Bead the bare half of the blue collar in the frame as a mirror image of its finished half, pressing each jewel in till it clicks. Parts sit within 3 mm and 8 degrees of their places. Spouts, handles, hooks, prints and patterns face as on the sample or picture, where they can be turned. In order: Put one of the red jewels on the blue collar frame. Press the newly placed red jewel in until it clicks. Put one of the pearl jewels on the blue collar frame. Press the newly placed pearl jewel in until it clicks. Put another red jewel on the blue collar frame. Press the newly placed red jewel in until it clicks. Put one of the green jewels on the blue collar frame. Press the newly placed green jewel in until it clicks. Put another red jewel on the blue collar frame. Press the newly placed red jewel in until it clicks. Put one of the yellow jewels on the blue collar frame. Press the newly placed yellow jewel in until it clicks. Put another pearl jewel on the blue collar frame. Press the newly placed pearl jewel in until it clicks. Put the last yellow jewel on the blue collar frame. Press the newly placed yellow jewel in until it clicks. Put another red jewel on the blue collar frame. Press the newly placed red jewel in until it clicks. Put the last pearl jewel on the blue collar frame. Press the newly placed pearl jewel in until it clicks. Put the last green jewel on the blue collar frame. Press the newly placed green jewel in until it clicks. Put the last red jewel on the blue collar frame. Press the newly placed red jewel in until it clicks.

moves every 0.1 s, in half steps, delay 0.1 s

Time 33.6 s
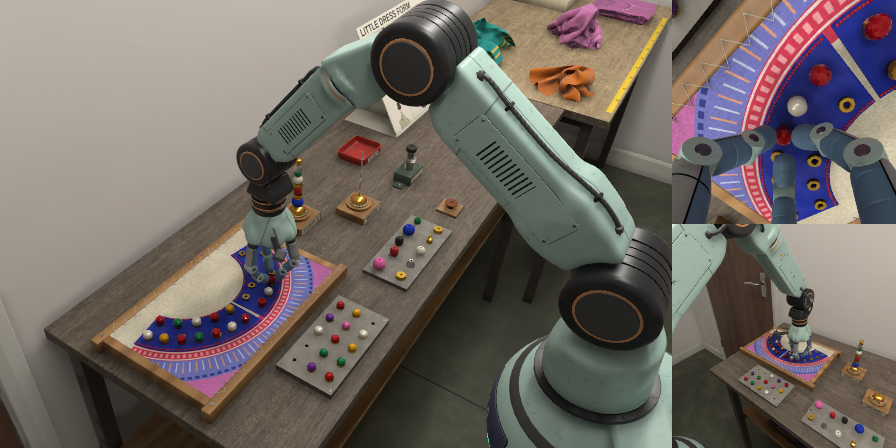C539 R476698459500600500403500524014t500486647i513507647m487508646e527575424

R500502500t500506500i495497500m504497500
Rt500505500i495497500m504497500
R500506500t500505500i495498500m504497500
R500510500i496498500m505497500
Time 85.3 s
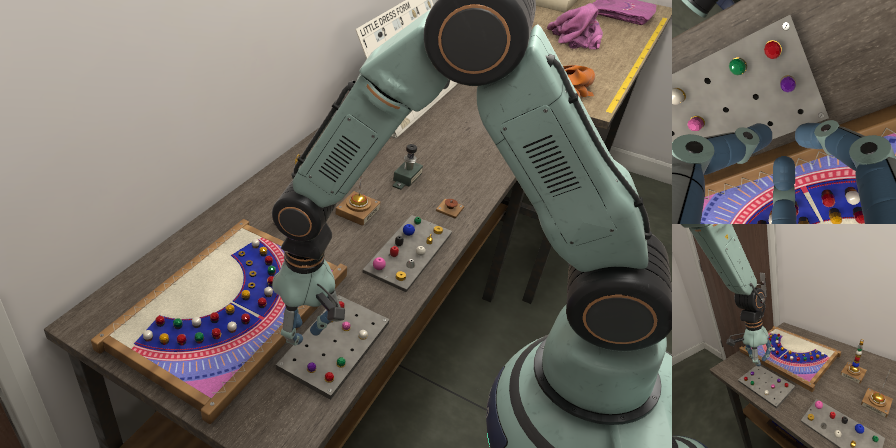C539 R494693419500600501400500494022t500481646i516509646m484509646e538557404

R542524456500510498500
R525524476500508500500
R511520490
R502512498
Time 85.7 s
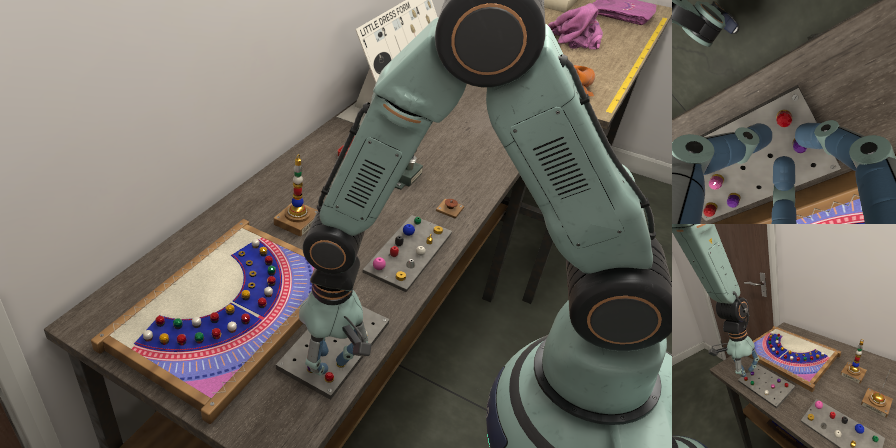C539 R504698409500600501400500501022t500481646i516509646m484509646e538556400

R500504500500502498500
hold
R500500500
R500502500
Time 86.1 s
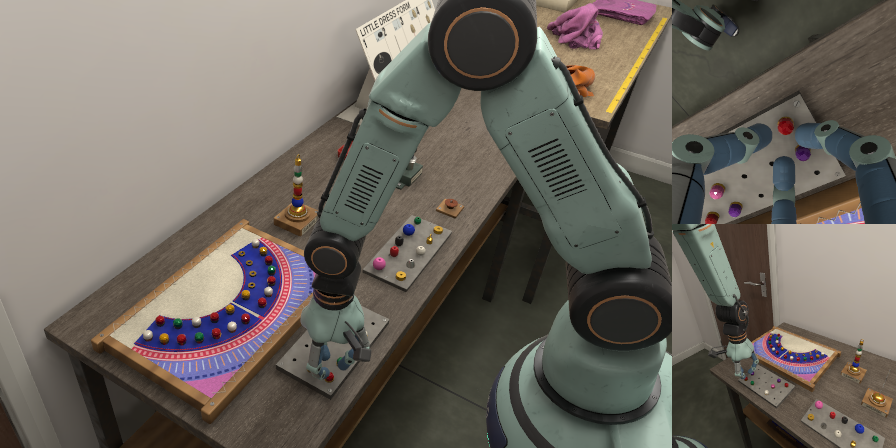C539 R504699409501600500400501503022t500481646i516509646m484509646e537557400

R498514498
R498526498
R500530500
R500528500
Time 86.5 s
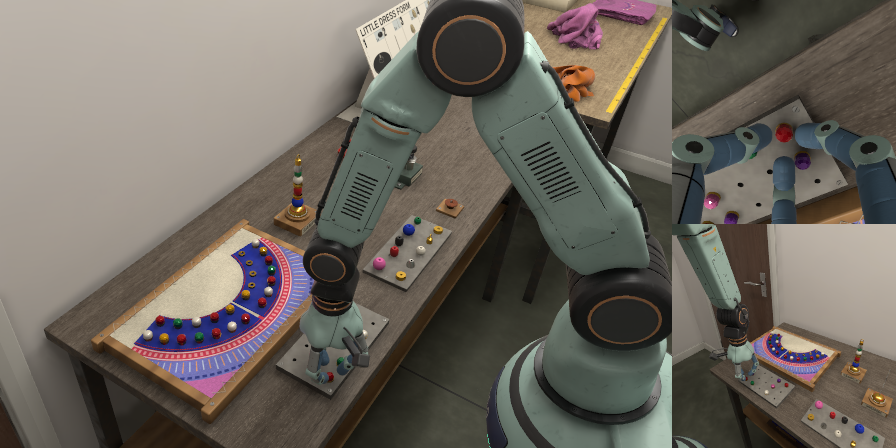C539 R504703409501600500400501503022t500481646i516509646m484509646e535559401

R500522500
R500516500
hold
Ri500501501
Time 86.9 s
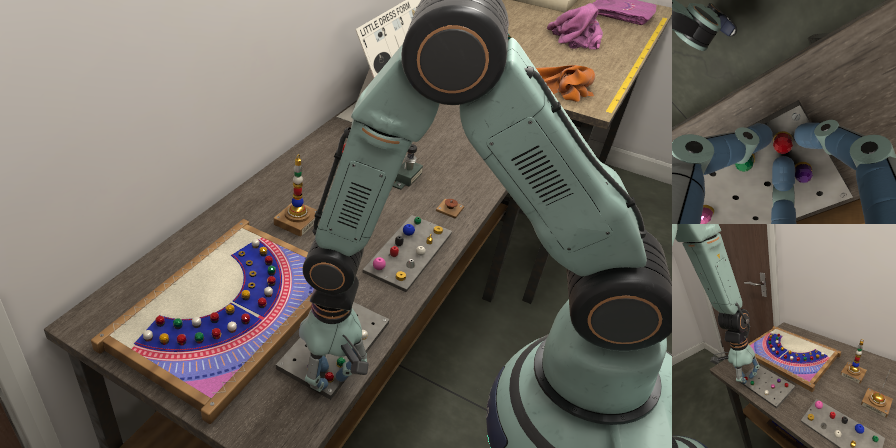C539 R504706409500600500400500503022t500481646i517509646m484509646e531562402

hold
Rt500503499i496498499m504498499
Rt500507497i491496496m509495496
Rt500510496i487493494m512493494
Rm511494495
hold
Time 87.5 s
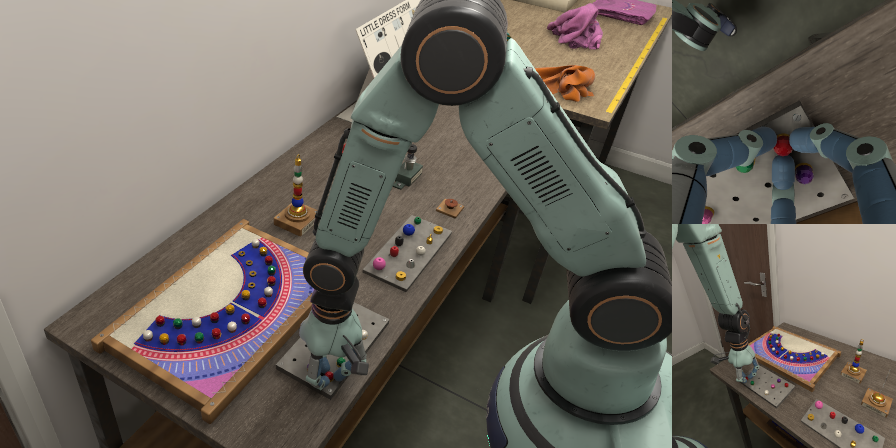C539 R504707409500600500400500503012t500485644i512507644m487507644e531562402

Rt500506498
hold
hold
R500498498t500505498i493496496m507497496
R500486500t500504498i494496497m506497497
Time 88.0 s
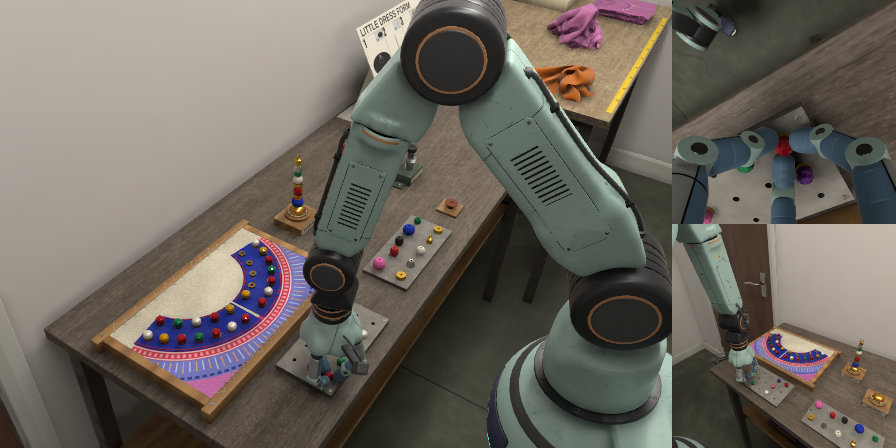C539 R504707409501600500400501503011t500486645i512507644m488506644e531562402

R498464502t500503498i495497497
R494448511500502500500t500503499i495497498m505498498
R476446532500506500500
R457454555500508500500t500503499i496498498m504498498
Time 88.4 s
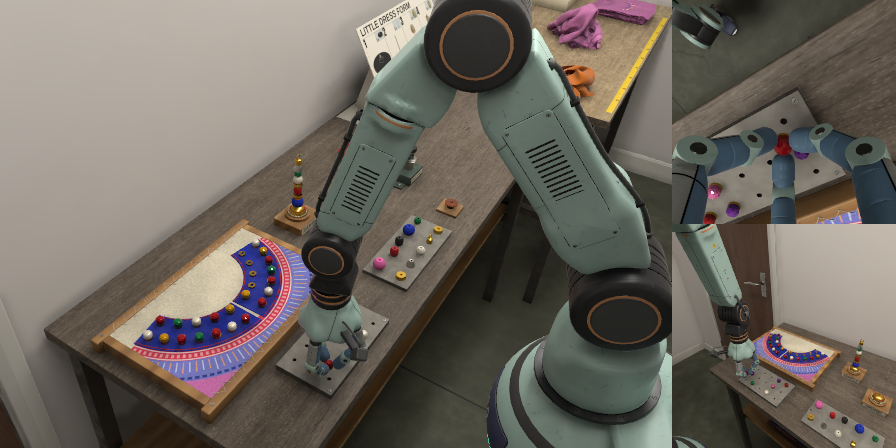C539 R503699411501600500400501504012t500485645i512506644m488506644e536558401

R445470569500510500500
R442488575500510500500
R439496580500512500500
R439500580500512500500
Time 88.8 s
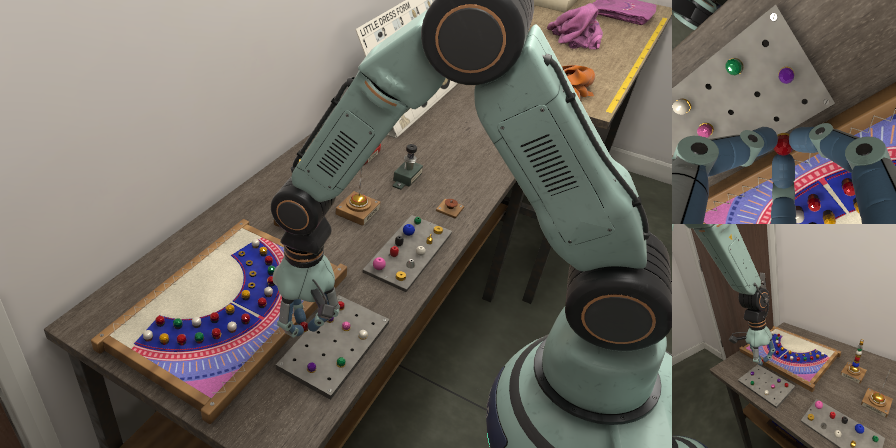C539 R491693426501600500401501512012t500485645i512507644m488507645e537558406

R440502577500512500500
R442502577502512502500m504499499
R440502577502510502500
R442504575500510502500
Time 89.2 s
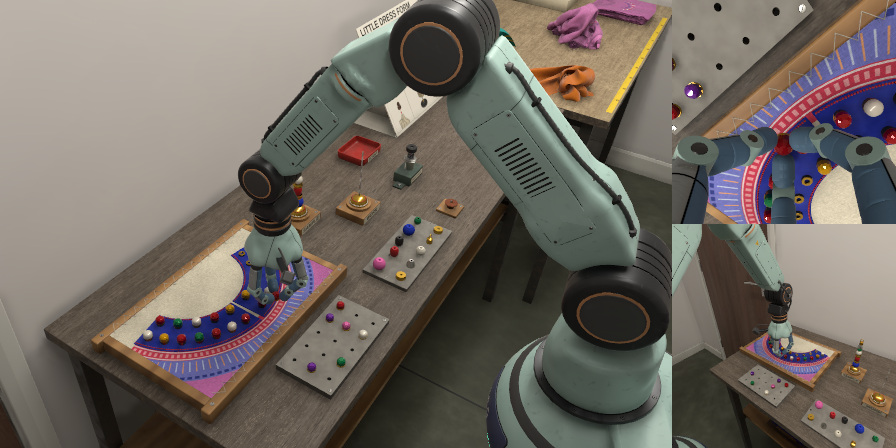C539 R478693443501600500402501520012t500485645i512507644m488507645e531566414

R451506564500510500500m504498498
R463506550502508500500
R475508534502506502500
R486510518500504502500
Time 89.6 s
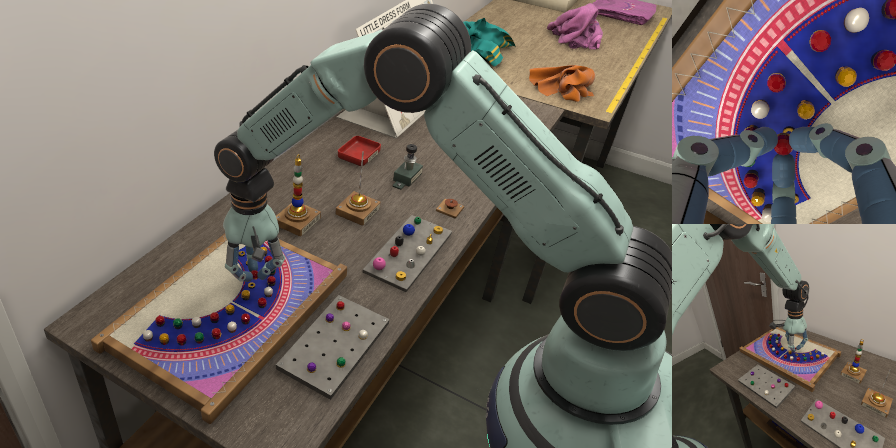C539 R468694456501600500404501527012t500485645i512507644m488507645e525575421

R495506507
hold
hold
hold
R500512500
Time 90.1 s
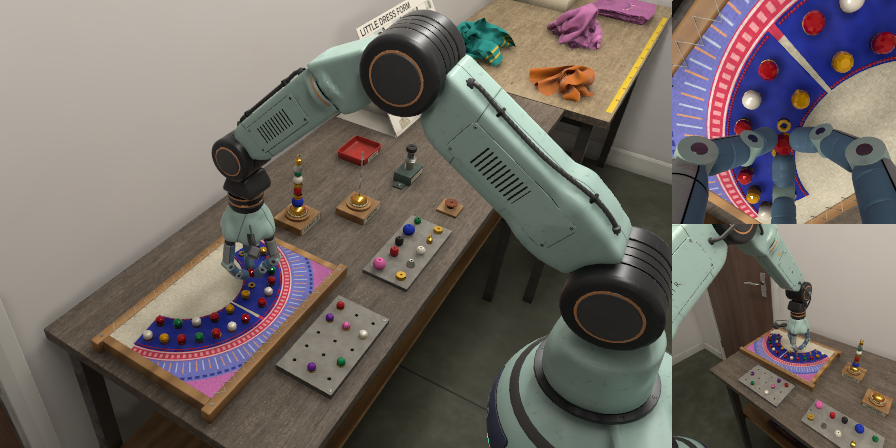C539 R467695457500600500404500528012t500485645i512507644m488507645e524578423

R500522500
R500524500
R500522500
R500516500
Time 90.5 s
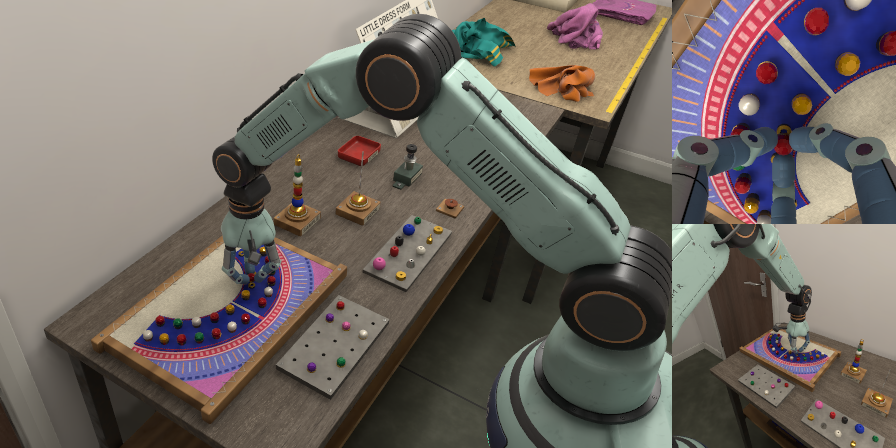C539 R467699457500600500404500528012t500485645i512507644m488507645e523580424

R500510500
R500506500
R500504500
Ri496498498
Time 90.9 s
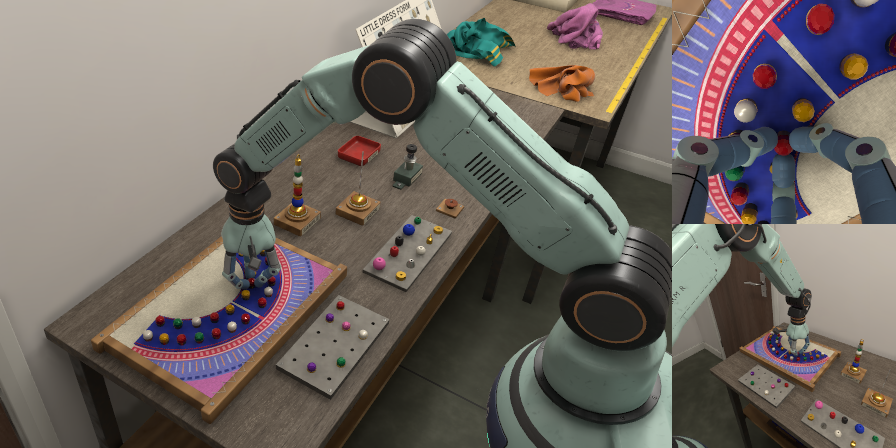C539 R467701457500600500404500528012t500486645i512507644m488507645e522581424

hold
hold
Rt500501499i498499499m502499499
Rt500499500i499500500m501500500
Rt500498500i502501500m498501500
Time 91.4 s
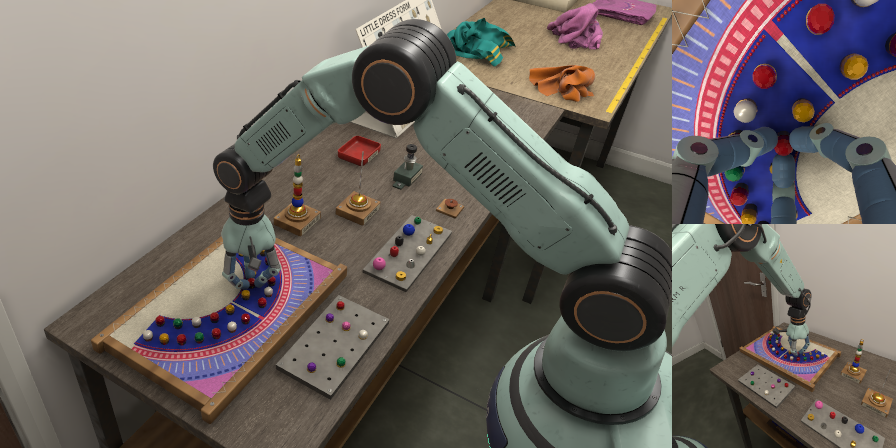C539 R467701457500600500404500528013t500485645i512507645m488507645e522581424

Rt500498500
Rm498501500
hold
R500494500t500498501i502501501m498501501
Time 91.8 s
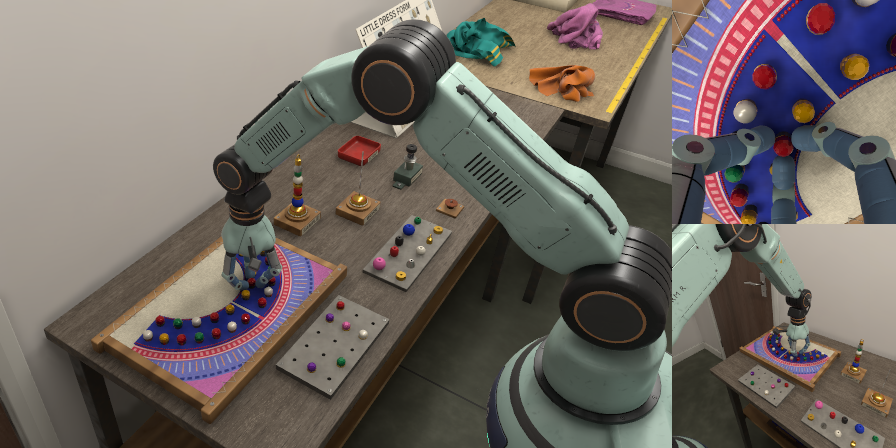C539 R467702457500600500404500528017t500483645i514508645m486508645e522581424

R500484500t500497501i503502501m497502501
R500482500t500502502i499500502m501499502
R500486500m502499501
R500490500
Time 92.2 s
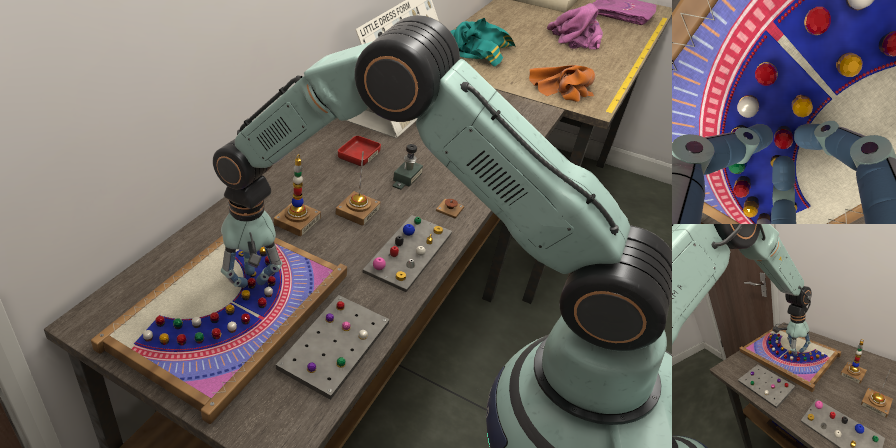C539 R467699457500600500404500528020t500482646i515509646m485509646e523580424

Rt500505500i496498500m505498500
Rt500506500i496497500m504498500
Rt500506500i496497500m504498500
R500502500t500506500i496497500m505497500
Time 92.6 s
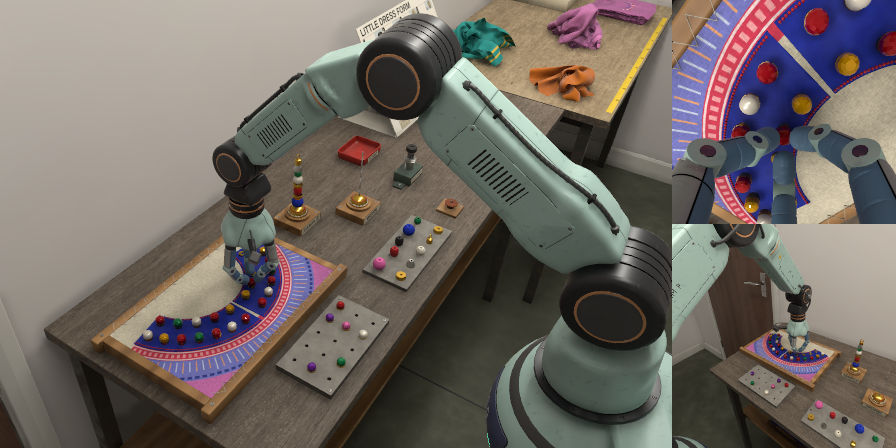C539 R467698457500600500404500528009t500489647i511506647m489506647e523579423

R500504500t500506500i495498500m505497500
R500506500i495498500m505497500
R500510500i495497500m505497500
R500514500t500507496i492495495m509495495
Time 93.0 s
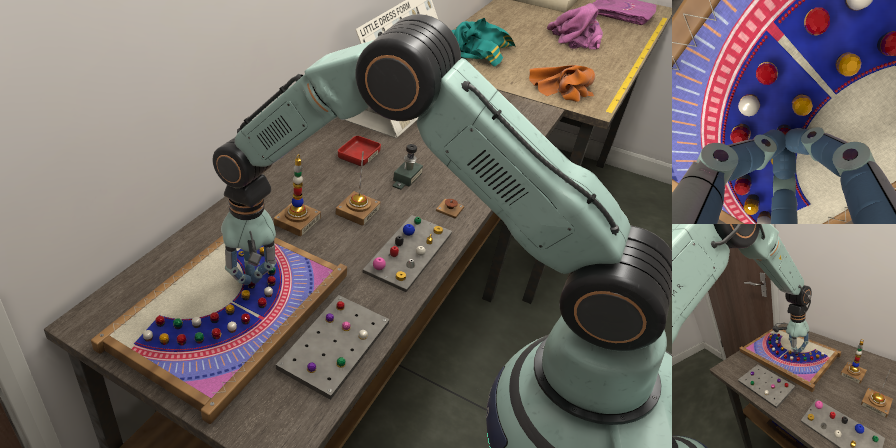C539 R467698457500600500404500528000t500493648i508505648m493505648e523579424

R500518500
R500522500
R500526500
R500526500
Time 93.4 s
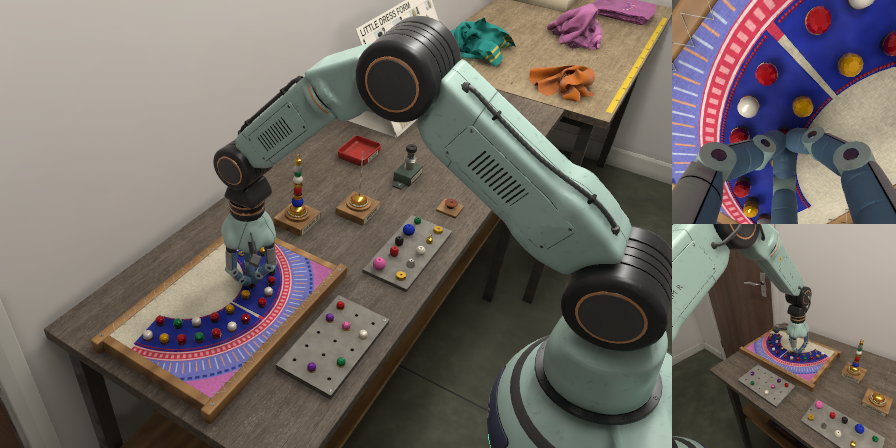C539 R467699457500600500404500528001t500493647i508505647m493505647e523580424

hold
R498526500
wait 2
R498512500
R500498500t500505498i493496497m506496497
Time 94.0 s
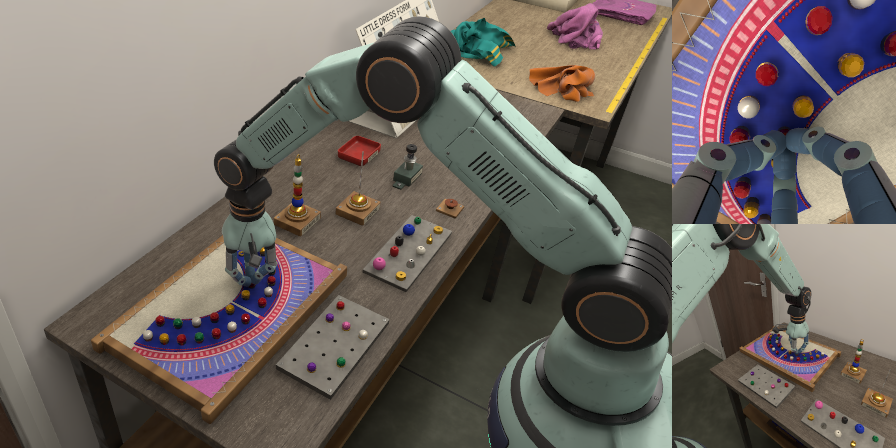C539 R467699457500600500404500528001t500494646i508505647m493505647e523580424

R500490500t500502499i498499499m502498499
R504482497t500498500i501501500m499501500
R523474489t500489500i510505500m491505500
R543472478500498500500t500488500i509505500m490505499
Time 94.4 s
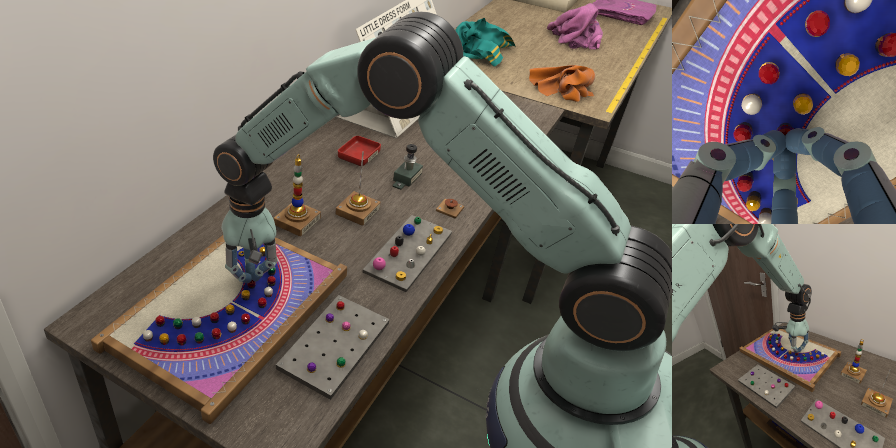C539 R468697457500600500404500528002t500493647i509505647m492505647e524578423

R566480468500496500500m492504499
R583492460500494500500i503502500
R591498457500492500500
R592498454500492498500
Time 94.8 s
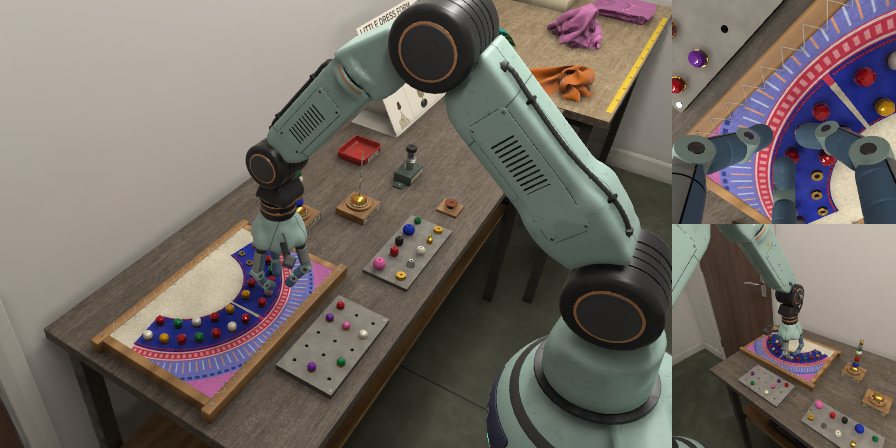C539 R483693449500600500403500525022t500482647i516510647m484510646e531568419

R590500455500492498500
R590500455500490498500
R591504457500490498500
R587510459500492498500
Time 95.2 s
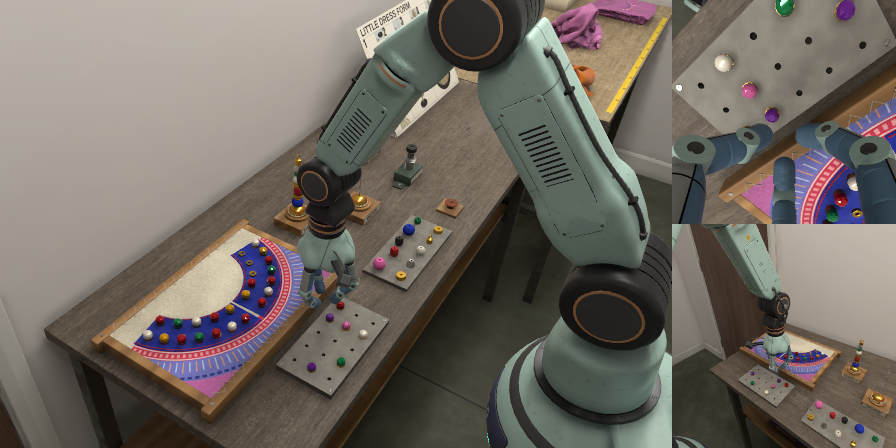C539 R503693440500600501402500518022t500481647i516510647m483510646e541558414

R574518465498492498500
R557524472498494498500
R532524483500496500500
R513522492500496500500
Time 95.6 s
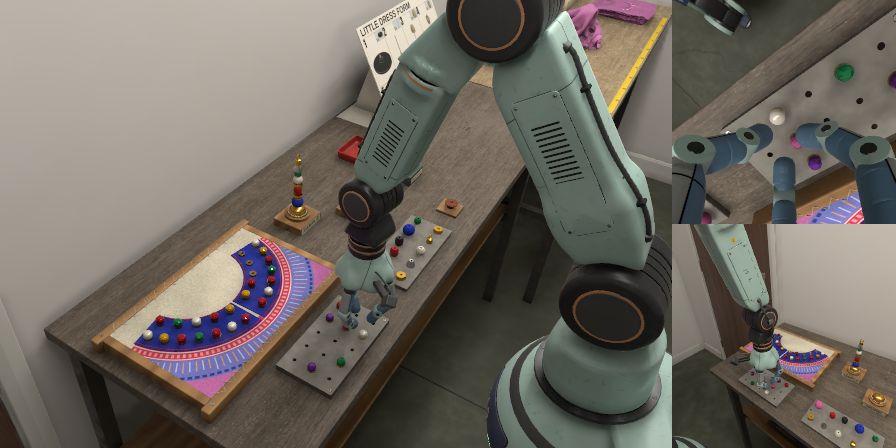C539 R518697433500600500401500513022t500481647i516510647m483510646e545555412

R504512499
hold
R500500500
hold
R500502500
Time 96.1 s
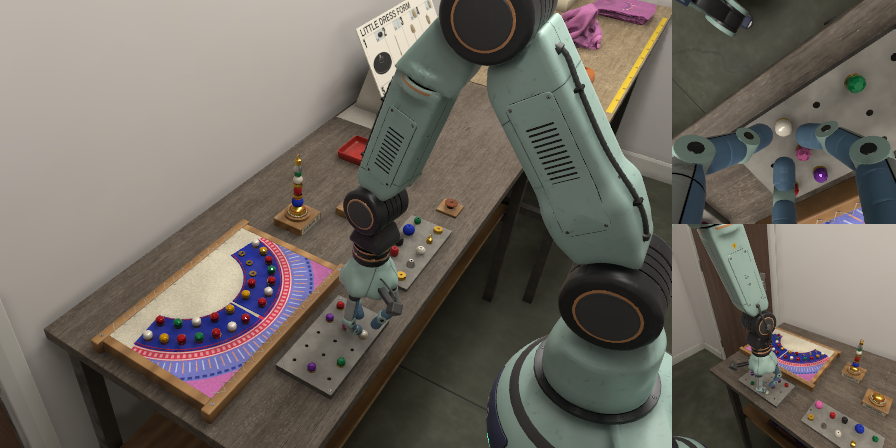C539 R519700432500600500401500511022t500481647i516510647m483510646e543556413

R500514502
R500526502
R500530502
R502528500
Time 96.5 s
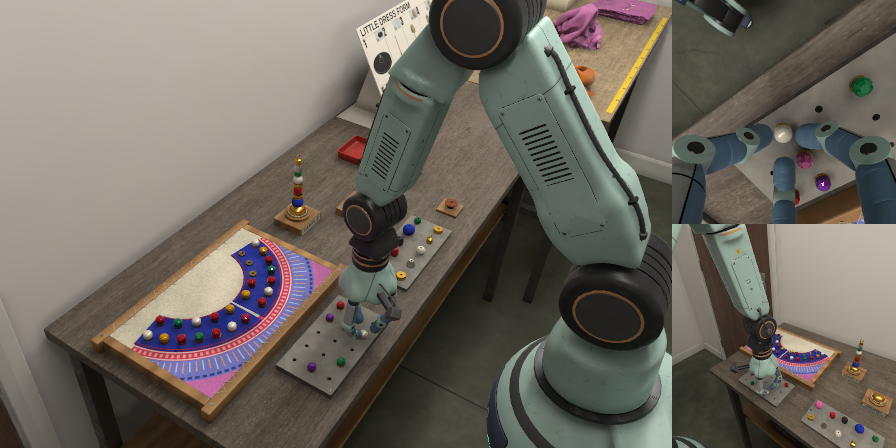C539 R519703433500600500401500511022t500481647i516510647m483510646e541558415

R500522500
R500516500
hold
Rm500500501
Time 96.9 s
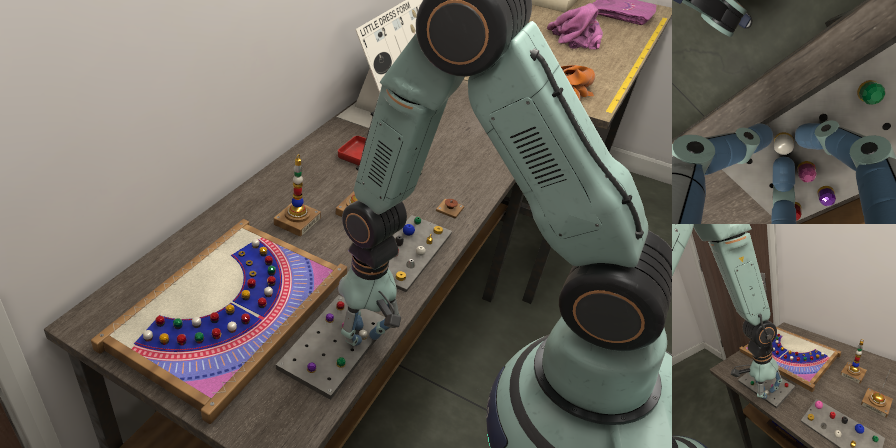C539 R519706433500600500401500511022t500481646i516509646m483510646e538561416

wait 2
Rt500501500i498499500m501499500
R500510500t500506498i493496497m507496497
Rt500510496i488493494m512493494
Rt500510496i488493494m512493494
Rt500508497
